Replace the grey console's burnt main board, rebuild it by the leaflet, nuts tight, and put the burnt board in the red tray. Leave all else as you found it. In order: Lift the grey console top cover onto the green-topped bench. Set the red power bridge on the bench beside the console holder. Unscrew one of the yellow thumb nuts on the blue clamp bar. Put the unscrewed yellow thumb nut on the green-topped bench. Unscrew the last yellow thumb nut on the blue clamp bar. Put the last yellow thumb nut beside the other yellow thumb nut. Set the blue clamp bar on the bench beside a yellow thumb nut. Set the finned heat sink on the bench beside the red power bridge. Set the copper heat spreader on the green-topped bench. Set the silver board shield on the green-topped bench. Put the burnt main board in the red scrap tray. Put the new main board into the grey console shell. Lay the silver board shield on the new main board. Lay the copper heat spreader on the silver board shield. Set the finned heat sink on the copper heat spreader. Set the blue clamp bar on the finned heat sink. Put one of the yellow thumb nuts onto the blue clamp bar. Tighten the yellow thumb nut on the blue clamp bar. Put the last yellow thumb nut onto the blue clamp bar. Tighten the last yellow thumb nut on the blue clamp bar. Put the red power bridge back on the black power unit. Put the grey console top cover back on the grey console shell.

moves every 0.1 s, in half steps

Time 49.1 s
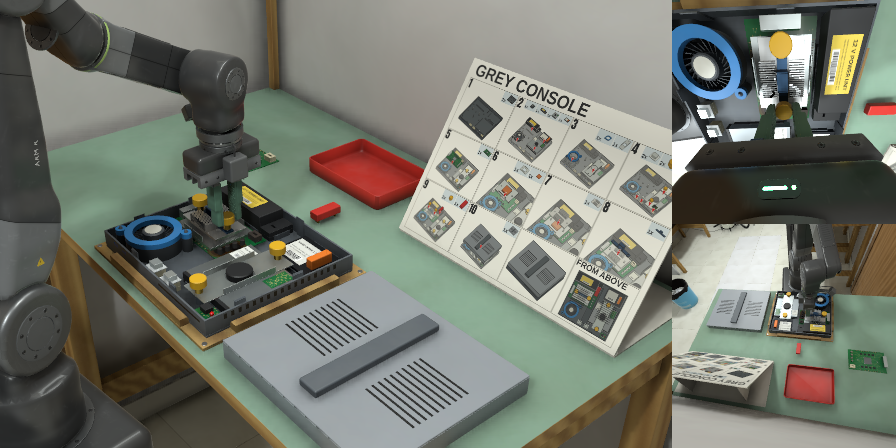C531 R457673540500600500567500574023e406559485

R500500500500394500500
R500500498500394500500
R500500498500394500500
R500500500500396500500
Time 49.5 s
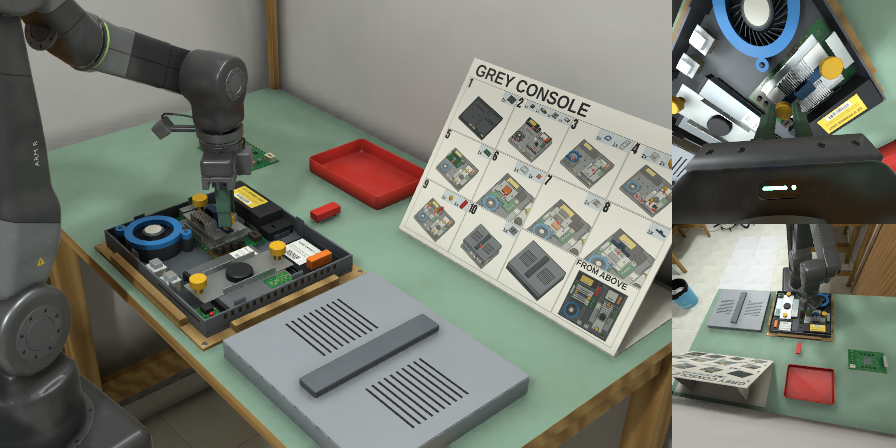C531 R457673540500600500492500600023e406559485

R500500500500398500500
R500500500500416500500
R500500500500440500510
R500500500500468500506
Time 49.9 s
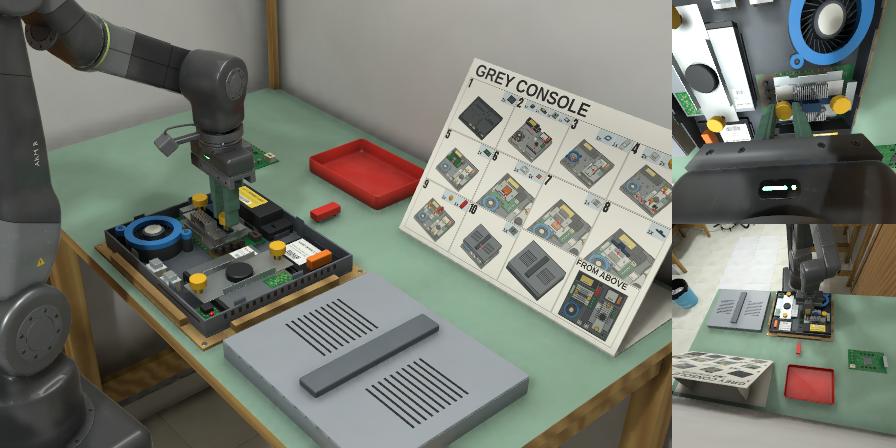C531 R457673540500600500435500576023e406559485

hold
hold
hold
hold
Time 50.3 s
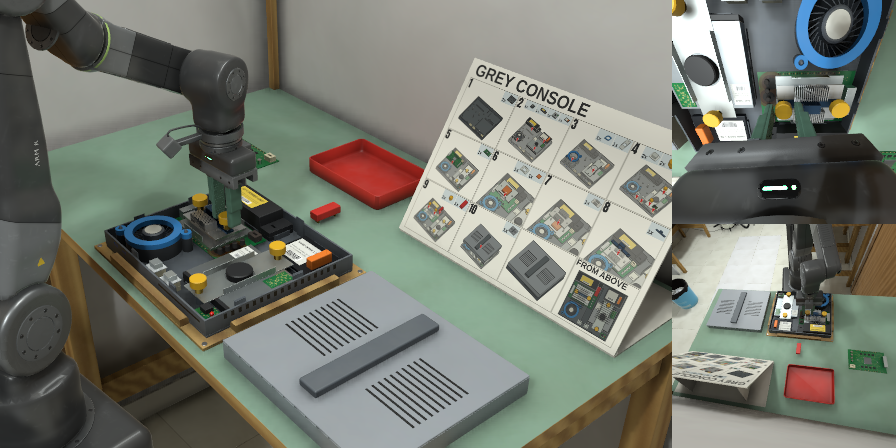C531 R457673540500600500432500573029e406559485

hold
hold
R500498498500522500500
R500498498500548500500
R500500498500574500500
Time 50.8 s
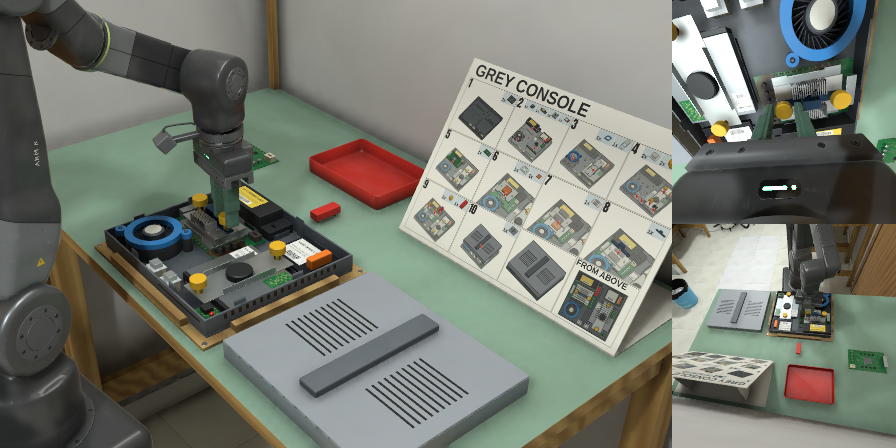C531 R457673540500600500452500588029e406559485

R500500500500592500500
R500500500500600500500
R500500498500604500500
R498500498500604500500
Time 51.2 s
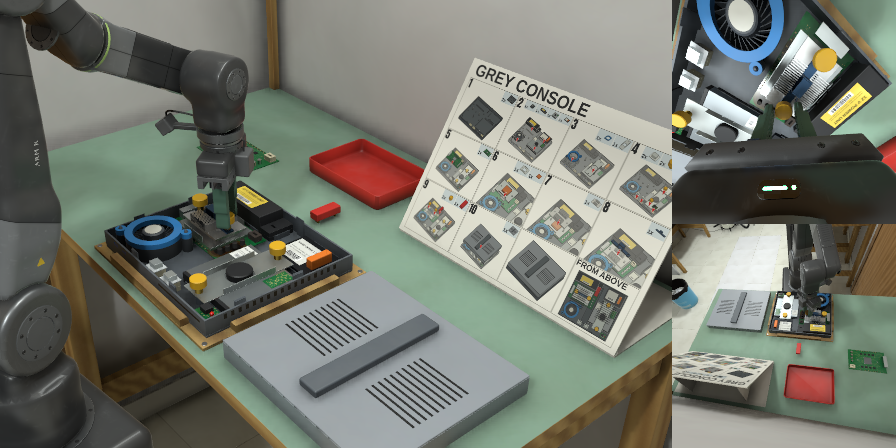C531 R457673540500600500528500596029e406559485

R498498500500602500500
R500498500500602500500
R500500498500604500500
R500500498500604500500
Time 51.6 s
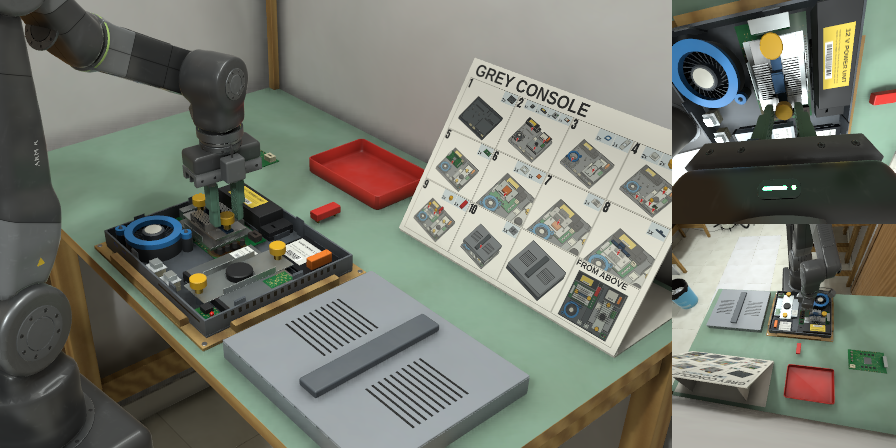C531 R457673540500600500588500548029e406559485

R500498500500602500500
R500498500500602500500
R500500498500604500500
R500500498500604500500
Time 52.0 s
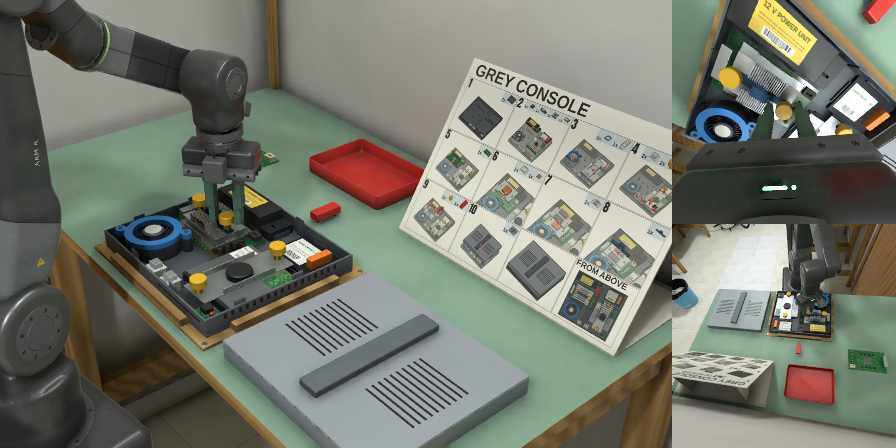C531 R457673540500600500596500471029e406559485

R500500500500602500500
R500500500500602500500
R500500498500604500500
R500498498502604500500
